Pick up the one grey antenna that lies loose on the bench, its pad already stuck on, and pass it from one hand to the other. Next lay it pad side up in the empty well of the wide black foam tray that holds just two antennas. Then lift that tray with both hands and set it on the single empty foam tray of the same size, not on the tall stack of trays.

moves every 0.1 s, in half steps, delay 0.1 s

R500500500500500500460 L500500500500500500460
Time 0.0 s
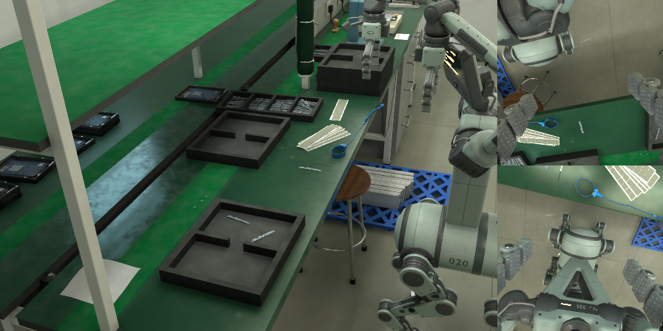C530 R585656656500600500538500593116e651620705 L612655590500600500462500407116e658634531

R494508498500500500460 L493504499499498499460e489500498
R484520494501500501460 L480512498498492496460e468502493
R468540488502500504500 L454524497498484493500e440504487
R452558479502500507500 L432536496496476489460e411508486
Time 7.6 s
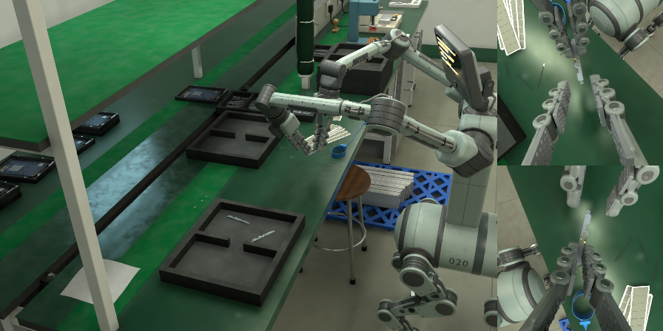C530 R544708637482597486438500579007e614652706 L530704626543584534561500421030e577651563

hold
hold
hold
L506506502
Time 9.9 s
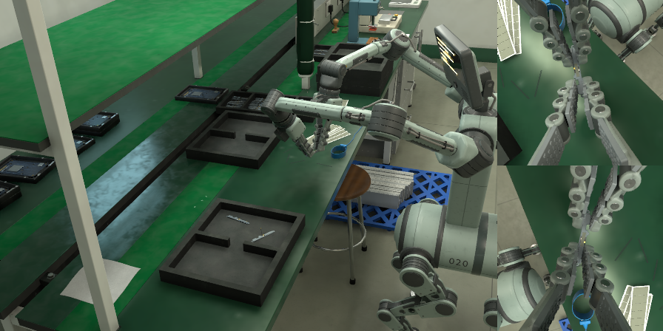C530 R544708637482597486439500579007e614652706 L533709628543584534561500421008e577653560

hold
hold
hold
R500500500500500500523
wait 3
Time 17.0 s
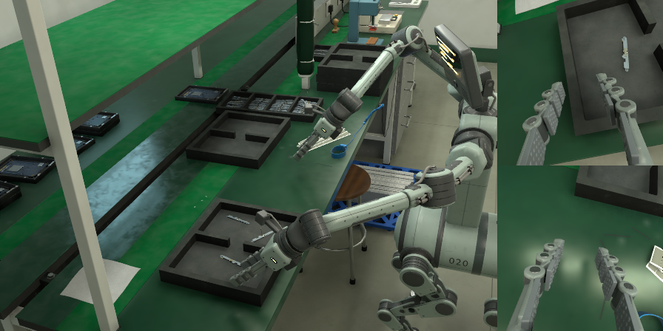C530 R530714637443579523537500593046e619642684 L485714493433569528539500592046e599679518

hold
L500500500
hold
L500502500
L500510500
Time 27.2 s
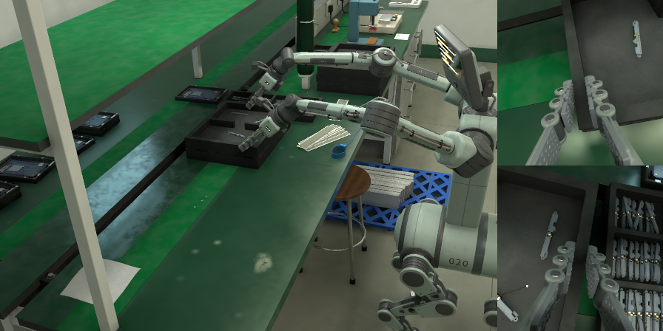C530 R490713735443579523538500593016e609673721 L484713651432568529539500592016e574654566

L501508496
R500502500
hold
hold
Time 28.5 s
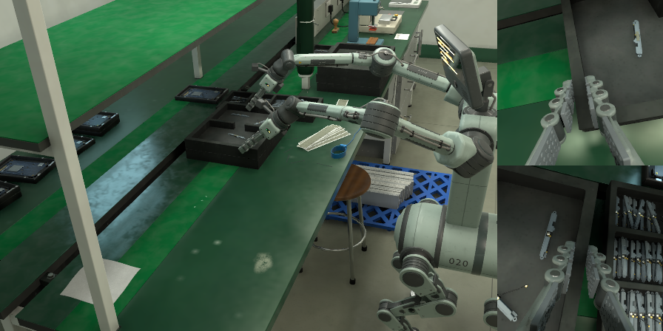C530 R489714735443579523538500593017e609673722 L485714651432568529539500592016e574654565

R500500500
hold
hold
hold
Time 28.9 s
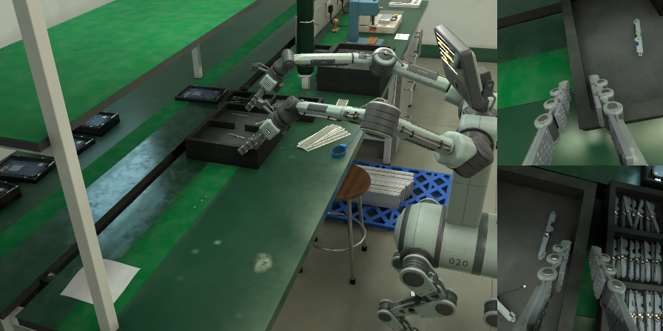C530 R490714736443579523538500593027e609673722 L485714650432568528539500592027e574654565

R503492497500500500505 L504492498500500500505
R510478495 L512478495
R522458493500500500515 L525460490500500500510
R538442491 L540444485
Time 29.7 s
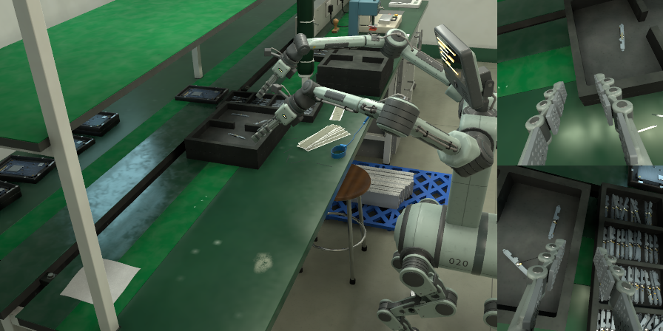C530 R505697731443578524538500593042e624656733 L501697644432568528539500592042e585648553

R561466485 L558466479e532490464
R540478490 L539478486
R521490494 L519490490
L505496497
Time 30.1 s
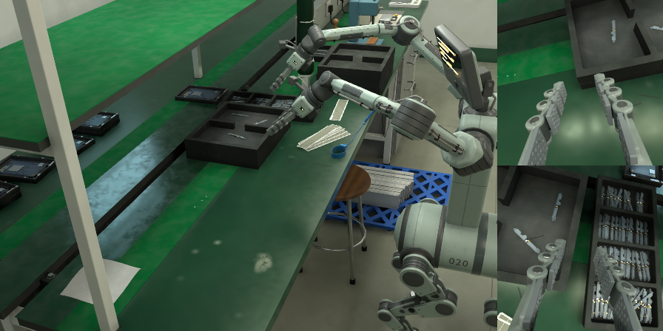C530 R515691729443579523538500593042e632649737 L510692640432568528539500592042e590646547

R501500499
hold
hold
hold
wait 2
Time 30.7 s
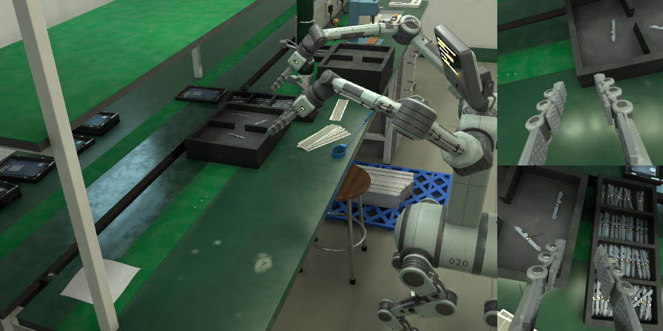C530 R515691728443579523538500593042e632649737 L510691640433568528539500592042e590646547

hold
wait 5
L501500499
hold
L500500500
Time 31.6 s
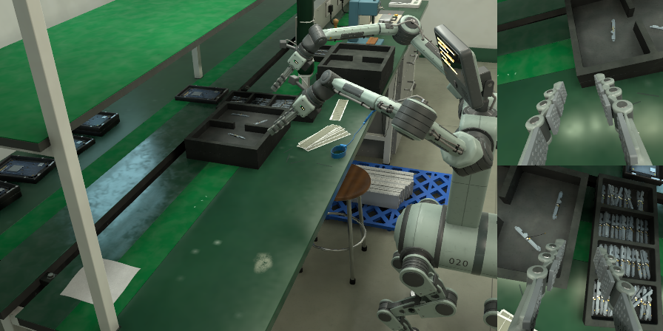C530 R515691728443579523538500593042e632649737 L511691640432568528539500592042e590646547

done
